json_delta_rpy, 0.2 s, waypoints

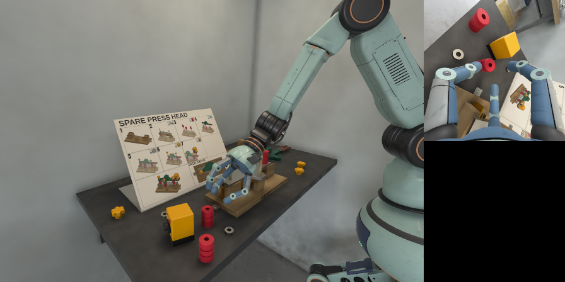R 428 268 94, 38 66 -65, 91 -16 38, 53, tips 0 -34 147, 30 17 147, -29 17 147. Base. Camera 210 729 391, 44 -85 -29, -89 -46 1

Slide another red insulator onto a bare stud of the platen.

{"arm": {"position": {"x": 1.5, "y": 2.2, "z": -2.5}, "thumb": {"thumb_x": 0.0, "thumb_y": 0.2, "thumb_z": 0.6}, "index": {"index_x": 0.4, "index_y": 0.1, "index_z": 0.1}, "middle": {"middle_x": -0.4, "middle_y": 0.1, "middle_z": 0.1}}, "base": {"forward": 0.1, "left": 0.1, "turn_left": 0.0}}
